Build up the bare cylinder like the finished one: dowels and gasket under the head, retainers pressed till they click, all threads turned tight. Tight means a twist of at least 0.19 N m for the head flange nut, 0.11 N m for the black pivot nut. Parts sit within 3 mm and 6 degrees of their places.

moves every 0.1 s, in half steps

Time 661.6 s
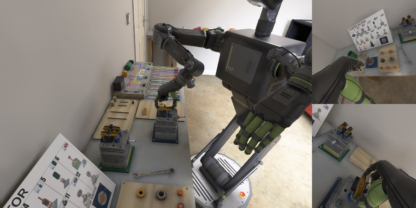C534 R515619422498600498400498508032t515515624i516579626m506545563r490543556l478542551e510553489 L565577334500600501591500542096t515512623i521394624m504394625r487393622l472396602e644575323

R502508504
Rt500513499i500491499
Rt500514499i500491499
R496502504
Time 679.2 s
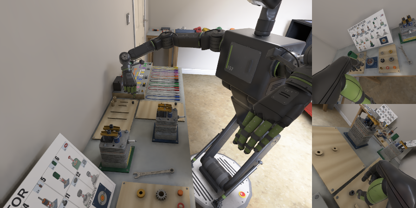C534 R468644489502600496536495407013t515527624i515566625m506543574r490540566l478539559e521574540 L565577335500600501591500542096t515512623i521394624m504394625r487393622l472396602e644575323

R490538514502486502500
R500526506502496502500
R502510502
hold
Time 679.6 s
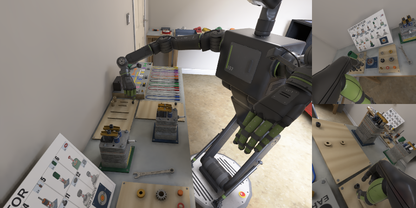C534 R467650491502600496542496410013t515527624i515566625m506543574r490540566l478539559e519578535 L565577335500600501591500542096t515512623i521394624m504394625r487393622l472396602e644575323

R500498500
hold
R502502500
R504510498
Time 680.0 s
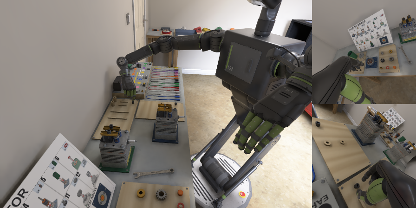C534 R467651491501600496542496409013t515527624i515566625m506543574r490540566l478539559e519578535 L565577335500600501591500542096t515512623i521394624m504394625r487393622l472396602e644575323

R506516498
R506518498
R504516500502502500500
R502516500
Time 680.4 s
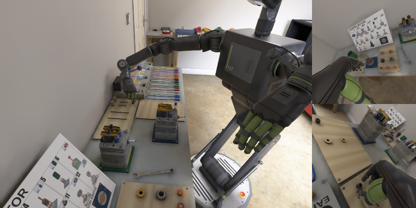C534 R468655490501600497542496409013t515527624i515566625m506543574r490540566l478539559e519580534 L565577335500600501591500542096t515512623i521394624m504394625r487393622l472396602e644575323

R502512502500500502500
R502504500
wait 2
R502498502
hold
Rt500505500i500496500
